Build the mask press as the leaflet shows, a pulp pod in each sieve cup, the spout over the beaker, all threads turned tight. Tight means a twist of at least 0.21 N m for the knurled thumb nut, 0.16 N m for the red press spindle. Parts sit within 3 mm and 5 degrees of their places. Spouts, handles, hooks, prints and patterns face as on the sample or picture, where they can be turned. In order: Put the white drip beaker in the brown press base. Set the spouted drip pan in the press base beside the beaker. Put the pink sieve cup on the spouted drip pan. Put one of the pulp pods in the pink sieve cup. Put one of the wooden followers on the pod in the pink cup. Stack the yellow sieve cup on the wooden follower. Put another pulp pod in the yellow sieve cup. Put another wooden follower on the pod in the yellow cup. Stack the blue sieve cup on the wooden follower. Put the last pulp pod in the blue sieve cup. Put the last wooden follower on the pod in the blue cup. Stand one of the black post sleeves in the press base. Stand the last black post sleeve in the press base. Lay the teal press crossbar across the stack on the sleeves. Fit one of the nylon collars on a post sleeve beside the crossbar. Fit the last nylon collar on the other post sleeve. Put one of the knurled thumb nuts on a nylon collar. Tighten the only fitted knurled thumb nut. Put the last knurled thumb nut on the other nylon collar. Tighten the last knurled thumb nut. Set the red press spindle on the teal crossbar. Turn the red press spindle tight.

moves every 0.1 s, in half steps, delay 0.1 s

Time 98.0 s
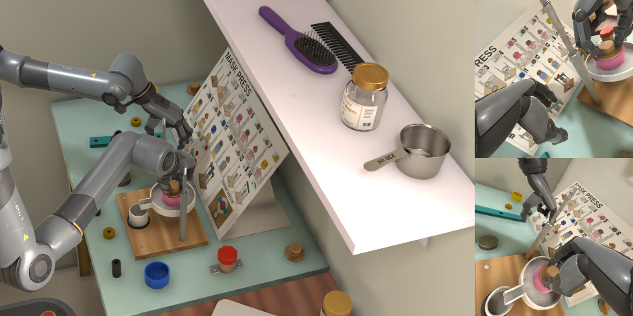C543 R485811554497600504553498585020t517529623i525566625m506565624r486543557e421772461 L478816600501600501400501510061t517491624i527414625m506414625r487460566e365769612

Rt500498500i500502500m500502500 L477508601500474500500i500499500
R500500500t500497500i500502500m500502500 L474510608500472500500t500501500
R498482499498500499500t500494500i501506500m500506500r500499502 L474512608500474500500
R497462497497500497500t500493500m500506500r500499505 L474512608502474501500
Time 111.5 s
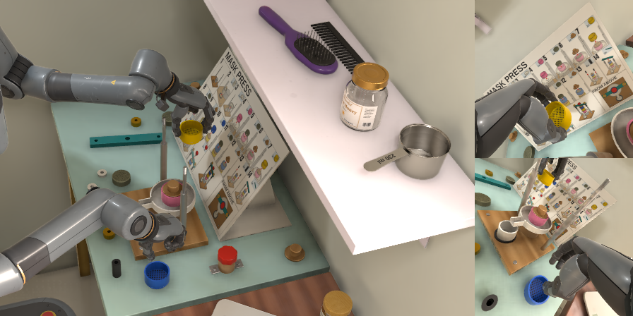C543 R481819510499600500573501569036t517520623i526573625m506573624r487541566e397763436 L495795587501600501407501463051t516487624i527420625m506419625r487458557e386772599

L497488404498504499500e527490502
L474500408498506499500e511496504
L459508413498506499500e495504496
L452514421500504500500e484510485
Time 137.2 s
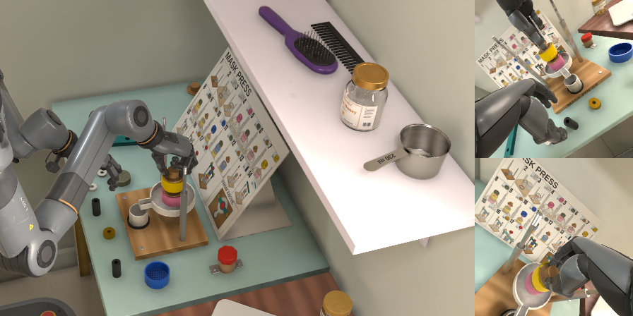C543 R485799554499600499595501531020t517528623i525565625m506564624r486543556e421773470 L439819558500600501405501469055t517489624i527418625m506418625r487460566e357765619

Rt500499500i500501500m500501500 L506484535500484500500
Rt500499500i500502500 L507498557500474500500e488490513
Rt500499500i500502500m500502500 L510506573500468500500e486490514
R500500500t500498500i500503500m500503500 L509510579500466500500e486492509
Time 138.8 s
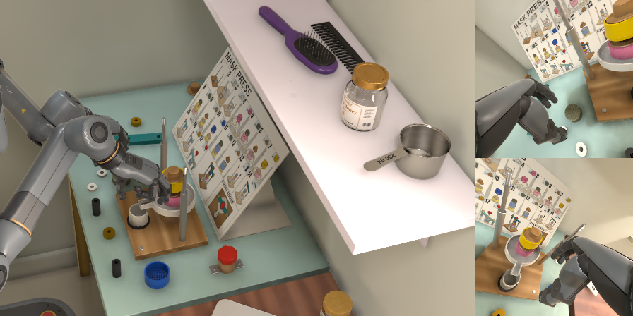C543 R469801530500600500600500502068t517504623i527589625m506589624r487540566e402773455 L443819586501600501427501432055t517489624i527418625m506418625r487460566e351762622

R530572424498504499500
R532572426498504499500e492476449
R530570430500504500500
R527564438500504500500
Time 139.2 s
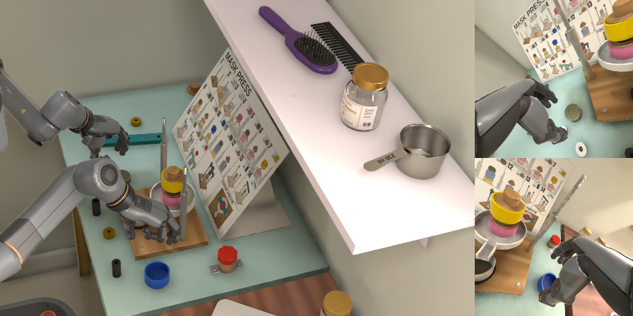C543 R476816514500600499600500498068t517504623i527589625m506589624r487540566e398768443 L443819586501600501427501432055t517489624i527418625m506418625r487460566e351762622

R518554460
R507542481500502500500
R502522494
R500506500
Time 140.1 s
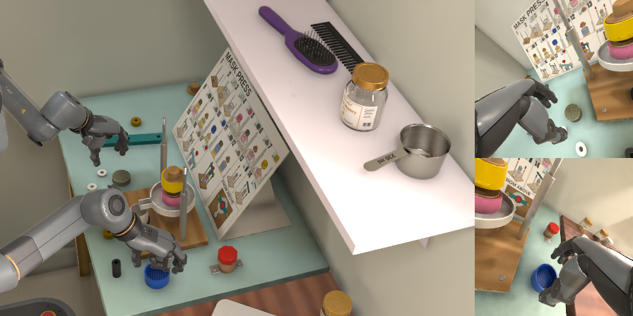C543 R479827506500600499600500497068t517504623i527589625m506589624r487540566e397766439 L443819586501600501427501432055t517489624i527418625m506418625r487460566e351762622

R500522500
R500524500
R499524502
R500520500
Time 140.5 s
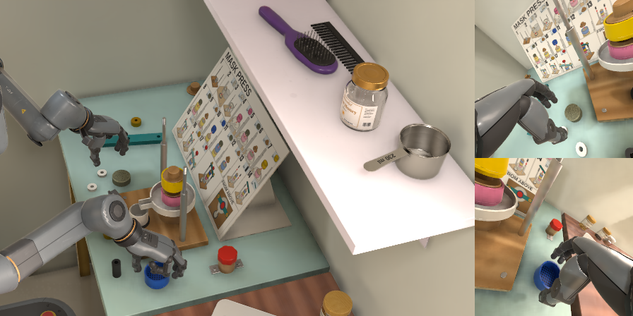C543 R479831506500600499600500497068t517504623i527589625m506589624r487540566e397766440 L443819586501600501427501432055t517489624i527418625m506418625r487460566e351762622

R500510500
R500504500
hold
hold
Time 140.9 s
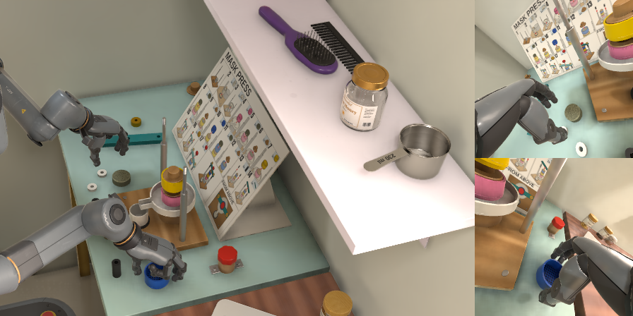C543 R479834506500600499600500497068t517504623i527589625m506589624r487540566e397767441 L443819586501600501427501432055t517489624i527418625m506418625r487460566e351762622

Rt500504500i500498500m500497500
Rt500509500i499492500m500492500
Rt500502500i500499500m500499500
Rt500506500i500497500m500497500r500500499
Rt500503500i500497500m500497500r500501500
Rt500504500m500495500
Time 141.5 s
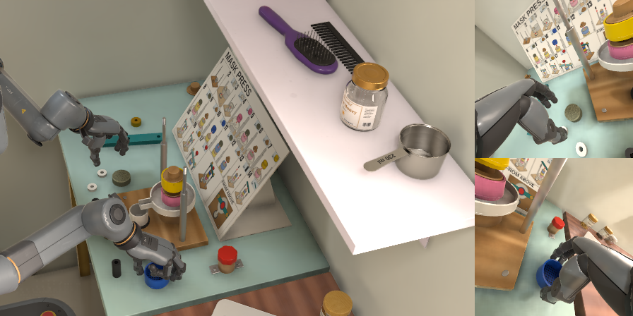C543 R479834506500600499600500497059t517509624i527585625m506585624r487540566e397767441 L443819586501600501427501432055t517489624i527418625m506418625r487460566e351762622

Rt500504500i500495500m500495500r500500501
Rt500501500i500499500m500499500
Rt500506500i500498500m500498500r500500499
Rt501511499i500497499m500496499r500500497
R500496500t501513499i500495500m500495499
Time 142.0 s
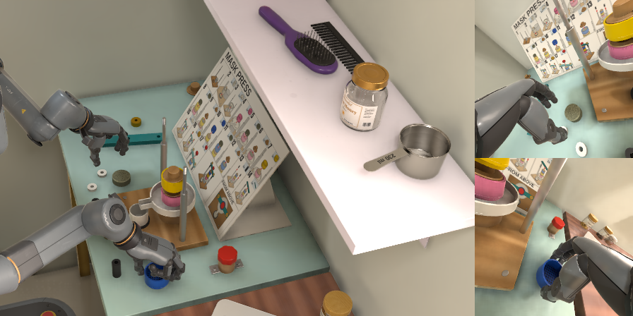C543 R479834506500600499600500497053t517512624i527581625m506582625r487540567e397767441 L443819586501600501427501432055t517489624i527418625m506418625r487460566e351762622

R500480500t501513499i500494500m500493499r500500497e504496491
R499460502500498500500i499493500r500500497e503492486
R492440514500492500500r500500497e503492488
R481428531500486500500r500500497e504496491
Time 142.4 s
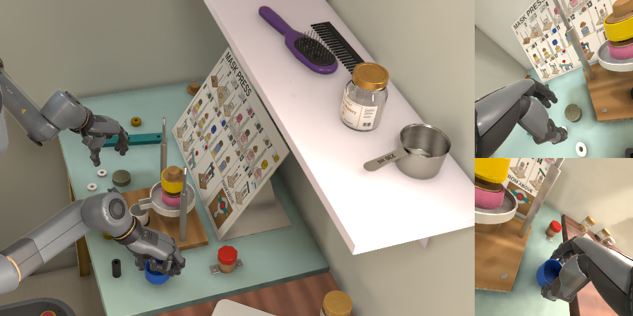C543 R479828507500600499600500498051t517514624i527581625m506582625r487540562e397766440 L443819586501600501427501432055t517489624i527418625m506418625r487460566e351762622

R467430556500476500500e510500496
R457436575500468500500r500500497e517504505
R457440582500464500500e525508512
R463440582502464501500e531510519
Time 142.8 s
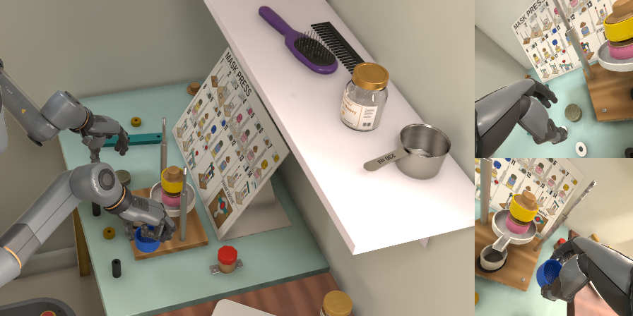C543 R472814520500600499599500517051t517513624i527581625m506581625r487540559e399765439 L443819586501600501427501432055t517489624i527418625m506418625r487460566e351762622

R476438577502466501500r500501498e542514525
R491436572500470500500e553516534
R510434566500472500500
R526430564499474502500r500502499
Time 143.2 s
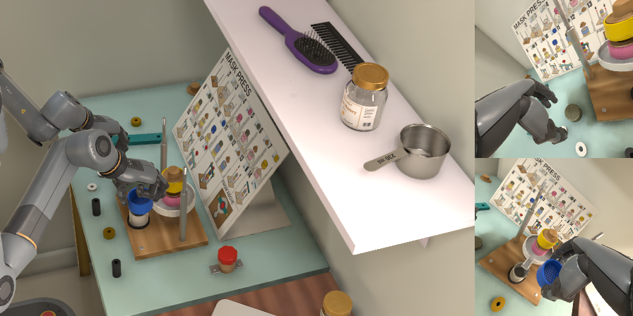C543 R468800536500600499592500540051t517513624i527581625m506581625r487541557e408768444 L443819586501600501427501432055t517489624i527418625m506418625r487460566e351762622

R544428558499476502500
R554428554502478501500
R557436546502482501500
R552450538500484500500
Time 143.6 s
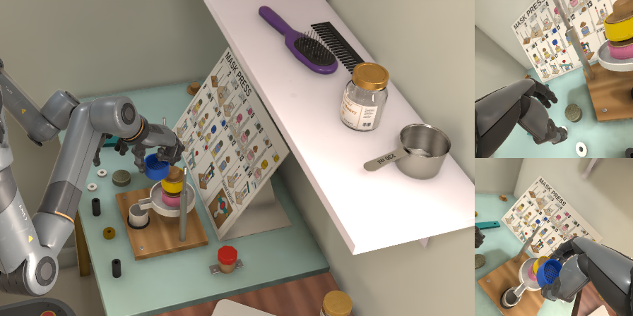C543 R476787547499600500584501554051t517513624i527580625m506581625r486543556e424770456 L443819586501600501427501432055t517489624i527418625m506418625r487460566e351762622

R537472526501490498500
R520492514501494498500
R510506508
R507510505
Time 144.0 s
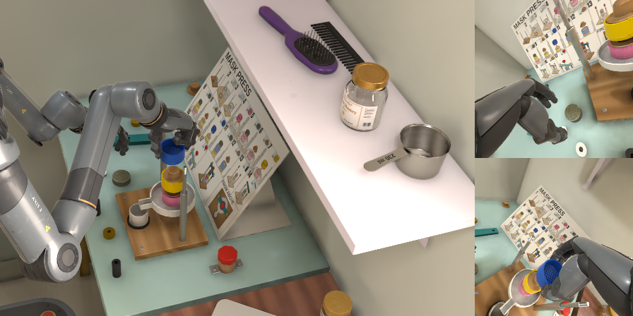C543 R484780553499600500579501561051t517513624i527581625m506581625r486543556e433768462 L443819586501600501427501432055t517489624i527418625m506418625r487460566e351762622

R505514504500498500500
R503516503
R502520501
R502522501
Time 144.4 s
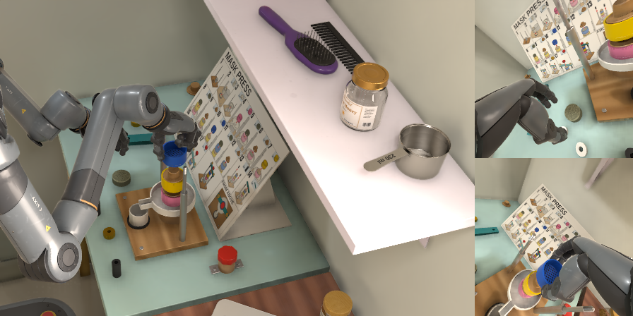C543 R485784554499600500579501562051t517513624i527581625m506581625r486543556e433768463 L443819586501600501427501432055t517489624i527418625m506418625r487460566e351762622

R500524500
R500524500
R500516500
hold
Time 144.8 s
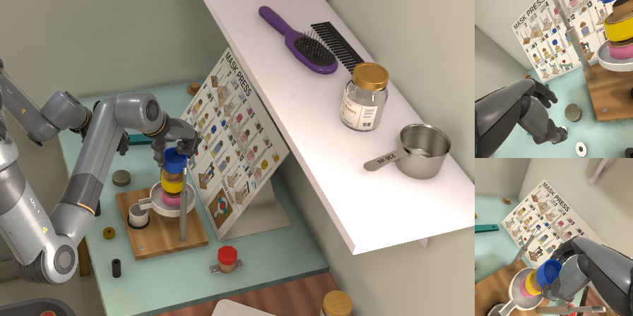C543 R485789554500600500579501562051t517513624i527581625m506581625r486543556e432769462 L443819586501600501427501432055t517489624i527418625m506418625r487460566e351762622

hold
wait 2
R498506499
R498512499
R498512499
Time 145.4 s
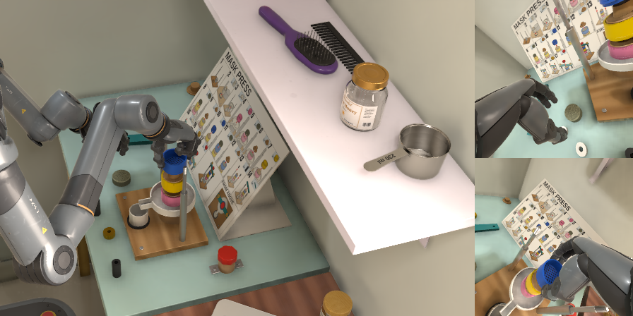C543 R485790554499600500579501562051t517513624i527581625m506581625r486543556e431769461 L443819586501600501427501432055t517489624i527418625m506418625r487460566e351762622

R498510499
R500510500
R500510500
hold
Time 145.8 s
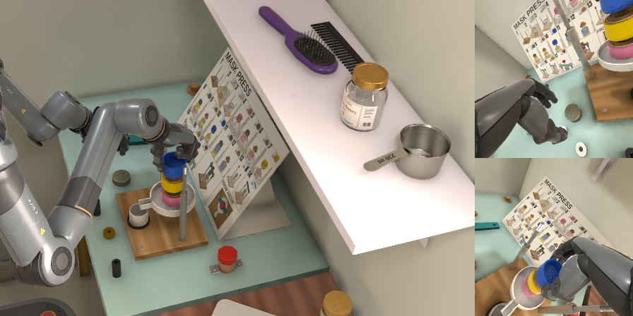C543 R485792554500600500579501562051t517513624i527581625m506581625r486543556e430769461 L443819586501600501427501432055t517489624i527418625m506418625r487460566e351762622

hold
Rt500509499i500496499m500495499 L502490501
Rt500503500i500498500m500498500 L504486500
Rt500499500i500501500m500501500 L517502500500506500500
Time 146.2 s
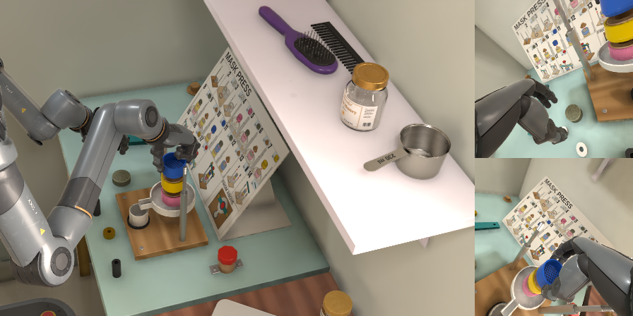C543 R485792554500600500579500562051t517513624i527581625m506581625r486543556e430769461 L443818586501600501427501432055t517489624i527418625m506418625r487460566e351762622

Rt500499500i500501500 L529526498500510500500
Rt500498500i500502500m500502500 L533544498500510500500
R500500500t500498500i500503500m500503500 L530552499500510500500e526504500
R500482500t500494500i501506500m500506500r500499502 L520544499
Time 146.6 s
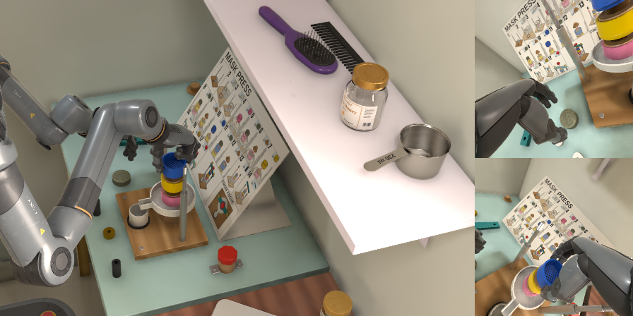C543 R485793554500600500579501562055t516511624i527582625m506583625r486543556e430769461 L449824586500600501423501437055t517489624i527418625m506418625r487460566e355763621

R499462497t500493500i501506500m500506500r500499505 L506530500498502499500
R494448493m500504500r500499505e518494498 L500516500
R486442486500498500500r500499505
R472458467500496500500t500499500r500499505
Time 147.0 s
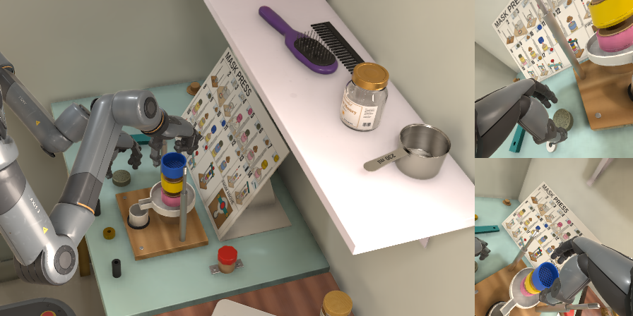C543 R484784553500600500579500562068t516505624i527589625m506589625r487542561e432768461 L451830586500600500422501438055t517489624i527418625m506418625r487460566e358764621

R457484451500494500500r500499505
R447510438500494500500r500499504
R443530432500492500500
R444548435
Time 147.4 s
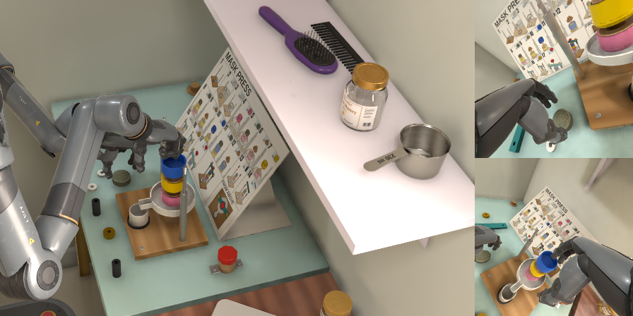C543 R476781544500600500576500565068t516504624i527589625m506589625r487541566e426768452 L451830586501600500422501438055t517489624i527418625m506418625r487460566e358764621

R451560440499496502500
R458570444
R463576447500498500500
R463582447
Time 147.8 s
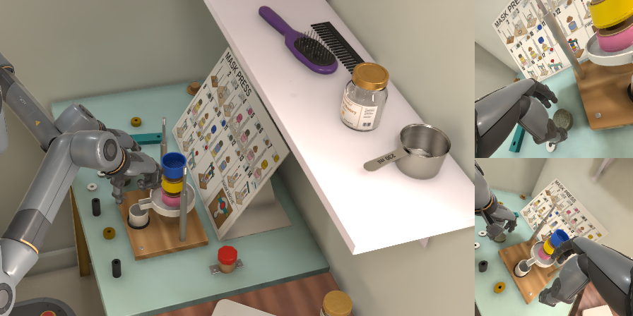C543 R465796530500600500574500567068t516504624i527589625m506589625r487540567e410763435 L451830586501600500422501438055t517489624i527418625m506418625r487460566e358764621

R463580447
R464576449
R468570455500498500500
R475554466
